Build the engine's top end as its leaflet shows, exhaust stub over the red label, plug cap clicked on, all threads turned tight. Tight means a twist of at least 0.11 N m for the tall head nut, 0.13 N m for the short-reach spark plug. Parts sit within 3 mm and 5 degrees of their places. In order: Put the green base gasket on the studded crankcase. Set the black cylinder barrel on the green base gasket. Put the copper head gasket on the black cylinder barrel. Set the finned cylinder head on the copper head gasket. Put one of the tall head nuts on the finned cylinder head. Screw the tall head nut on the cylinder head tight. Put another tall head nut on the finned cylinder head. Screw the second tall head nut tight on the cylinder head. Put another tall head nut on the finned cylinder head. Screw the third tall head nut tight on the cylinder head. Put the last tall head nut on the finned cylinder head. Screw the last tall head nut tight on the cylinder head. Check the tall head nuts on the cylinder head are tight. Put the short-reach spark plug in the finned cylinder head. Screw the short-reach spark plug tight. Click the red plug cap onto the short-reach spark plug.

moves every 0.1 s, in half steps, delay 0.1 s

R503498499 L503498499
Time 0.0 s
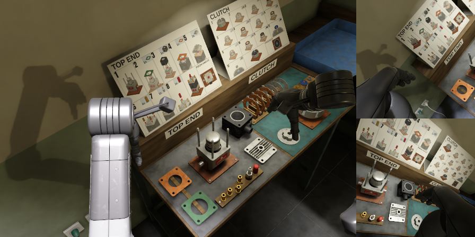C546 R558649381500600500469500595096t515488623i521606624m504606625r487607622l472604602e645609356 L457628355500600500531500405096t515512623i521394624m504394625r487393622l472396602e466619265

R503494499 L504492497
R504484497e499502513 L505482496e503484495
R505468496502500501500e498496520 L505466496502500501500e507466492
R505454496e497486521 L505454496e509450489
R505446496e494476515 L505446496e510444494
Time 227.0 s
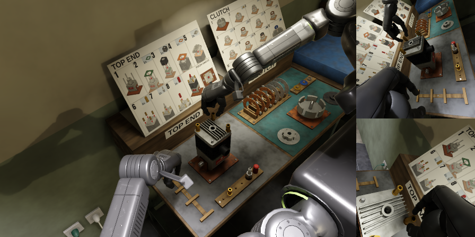C546 R512675421501600500401501517008t515530624i515565626m507542571r490540565l479539558e607601438 L477673355501600500463500407013t515473624i515433626m507457574r490460566l479461560e457625257

R502500501500426500500m500501502
R503500502500422500500
R503498500502418501500
R501498498500408500500m499501501
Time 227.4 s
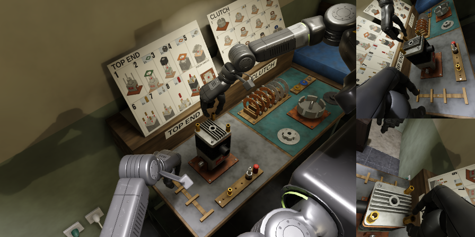C546 R511675421501600500405501469009t515530624i515565626m507543573r490540566l478539559e609613441 L477673355500600500463500407013t515473624i515433626m507457574r490460566l479461560e457624257

R501500496500396500500
R500500497500384500500e414544483
R501498498499376502500
R502496497500372500500e382514459
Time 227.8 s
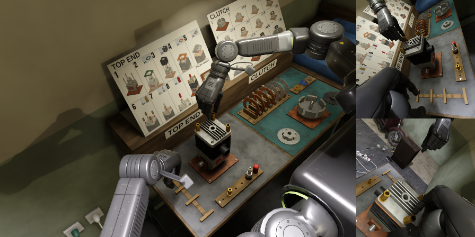C546 R511675421501600500443501418009t515530624i515565626m506543574r490540566l478539559e599624441 L477673355500600500463500407013t515473624i515433626m507457574r490460566l479461560e457624257

R504498495500370500500
R504498495502370501500e378492438
R504498498503370500500
R506496499503372500500e406468432
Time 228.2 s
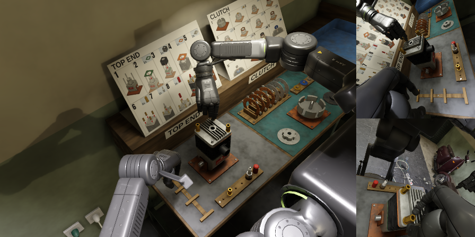C546 R511675421499600499522499402009t515530624i515565626m506544574r490540566l478539559e577626432 L477673355501600500462500407013t515473624i515433626m507457574r490460566l479461560e457624257

R506496499503376500500e419446434
R506496502503394500500e446434445
R506496502503432500500
R506498502501470498500
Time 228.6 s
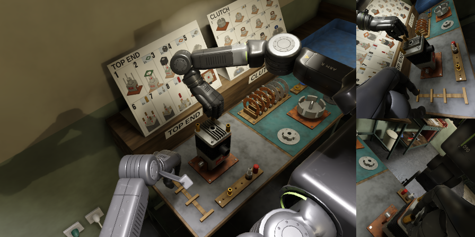C546 R511675420499600499585500447009t515530624i515565626m506544574r490540566l478539559e563618421 L477673355501600500462500407013t515473624i515433626m507457574r490460566l479461560e457625257

hold
R503500502
hold
hold
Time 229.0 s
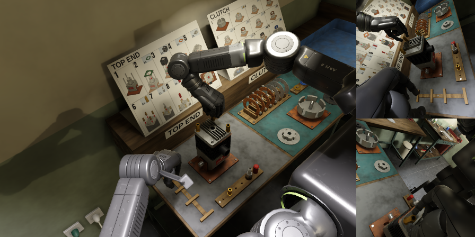C546 R511675421500600499591500458009t515530624i515565626m506544574r490540566l478539559e561616419 L477673355500600500462500407013t515473624i515433626m507457574r490460566l479461560e457624257

R503498500502494501500
R503498500502486501500e495492493
R503498500500478500500
R503498500500476500500
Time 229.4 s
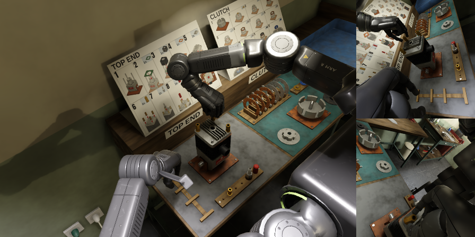C546 R511675421500600500592500462009t515530624i515565626m506544574r490540566l478539559e561616419 L477673355501600500463500407013t515473624i515433626m507457574r490460566l479461560e457624257

R504498501500480500500
hold
hold
R503498500
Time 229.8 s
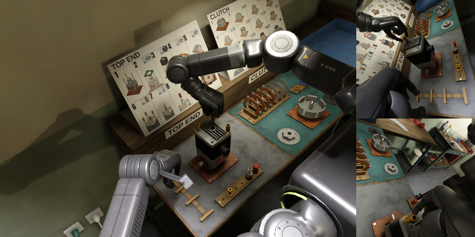C546 R511675421500600500596500474009t515530624i515565626m506544574r490540566l478539559e560615418 L477673355501600500463500407013t515473624i515433626m507457574r490460566l479461560e457624257

hold
Rt500502501i501494500
Rt500503501i501493500
R503498500500502500500t500504500i501493499
R503498500500504500500t500506500i500497499
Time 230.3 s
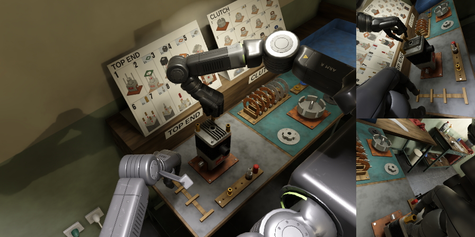C546 R511675421500600500596500474005t515532625i516561626m506544574r490540566l478539559e560615418 L477673355501600500462500407013t515473624i515433626m507457574r490460566l479461560e457624257

R503498500500508500500t500506500i500498499
R503498500500512500500t500505500
R503498500500520500500t501504498i501493498
R503498500500536503500t501510496i502486496m500500497r500500498l501501498
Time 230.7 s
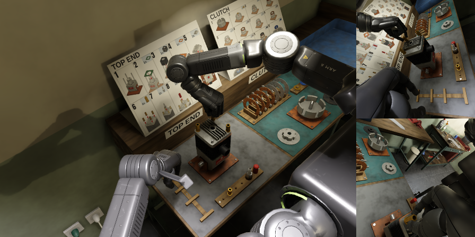C546 R511675421500600500595500468001t515536625i515561626m506544574r490540566l478539559e560615418 L477673355501600500463500407013t515473624i515433626m507457574r490460566l479461560e457624257

R504498501500558503500t502516494i503480493r500500497
R504498501500588503500t502516494m500500497l501500497
R503498502500610500500m500500497r500500497l500500498
R502498501500622500500m500500497r500500497l500500498
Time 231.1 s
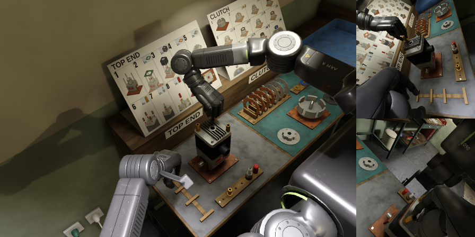C546 R511675421500600501573501431000t514537624i516559626m506544571r490540563l479540557e564617422 L477673355501600500462500407013t515473624i515433626m507457574r490460566l479461560e457624257

R503498502499624502500m500500497r500500497l500500498
R504498501499624502500m500500497r500500497l501501498e607494564
R504498501499626502500
R503498500500626500500m500500497r500501497l500501498e615470544
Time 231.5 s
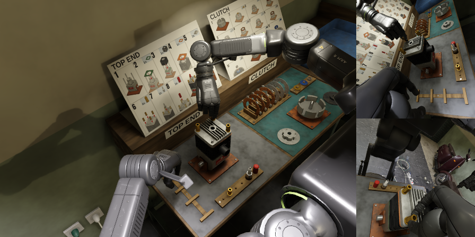C546 R511675421501600501501501400000t514537624i516559626m506544568r490540559l479540554e579619433 L477673355501600500462500407013t515473624i515433626m507457574r490460566l479461560e457624257

R504498501500628503500
R504498501500628503500m500500497l500500498e600440518
R504498501500622503500
R503498500500610503500m500501498r499501499l500501499e543398480
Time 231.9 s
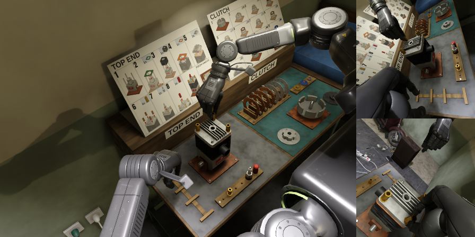C546 R512675421501600500427501431000t515536624i516559626m506545564r490541557l479541552e600612440 L477673355501600500463500407013t515473624i515433626m507457574r490460566l479461560e457625257

R501498498502598501500
R501498498502582501500
R503498500500562500500
R503498500499544502500
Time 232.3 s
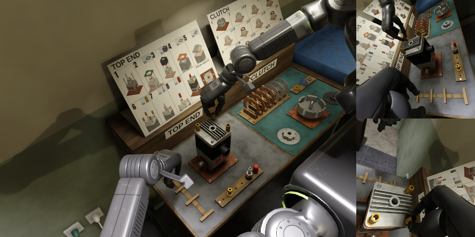C546 R512675421501600500401501485001t514536624i516558626m506546563r490542556l478542551e603591433 L477673355500600500463500407013t515473624i515433626m507457574r490460566l479461560e457624257

R504498501499534502500e455430437
R504498501500532500500e464448449
R504498501501532498500e476468466
R504498501500534500500e485484480
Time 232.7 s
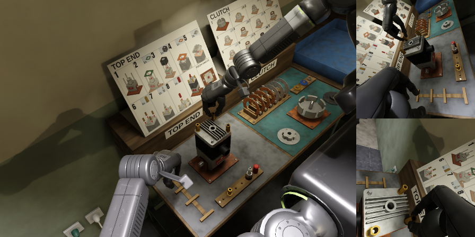C546 R512675421500600500400500508001t514536624i516558626m506546563r490542556l478542551e596577422 L477673355501600500463500407013t515473624i515433626m507457574r490460566l479461560e457624257

R506498499500534500500t504517494r500501499e493494492
R504500498500552500500e505520519
R503498500500578500500e499536527
R503498500500600503500e481546528
